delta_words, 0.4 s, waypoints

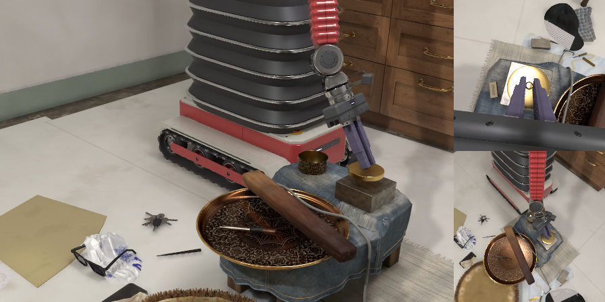R 353 653 1339, 39 86 -34, -66 0 -75, 14. Camera 981, 0 42 91, 100 0 0

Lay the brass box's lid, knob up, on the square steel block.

R right 2 down 2 near 3 tipaway 0 close 14
